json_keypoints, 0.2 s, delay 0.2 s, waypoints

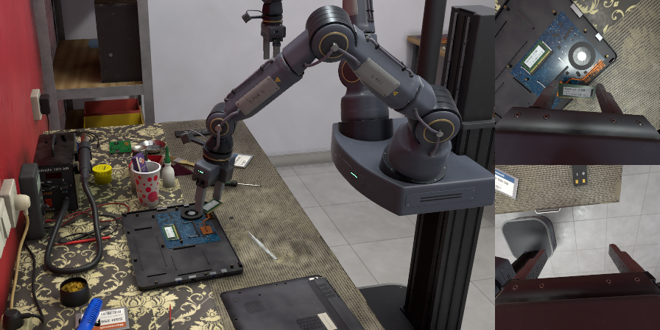R 243 -541 256, 0 0 -100, 0 -100 0, 110. L 572 81 72, 15 -14 -98, -71 -70 -1, 67. Base. Camera 782 1362 747, -21 -89 -41, -97 23 1
{"right": {"points": [243.7, -541.7, 376.4, 243.4, -476.5, 256.5, 243.4, -606.5, 256.3]}, "left": {"points": [554.0, 97.4, 189.3, 540.8, 50.7, 71.3, 602.7, 111.4, 72.2]}, "base": [0.0, 0.0, 0.000]}

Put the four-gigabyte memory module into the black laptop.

{"right": {"points": [243.3, -542.0, 376.3, 243.2, -476.9, 256.3, 243.2, -606.9, 256.2]}, "left": {"points": [586.5, 100.5, 177.7, 617.9, 59.3, 61.6, 617.4, 142.7, 61.9]}, "base": [0.4, 0.6, 0.001]}
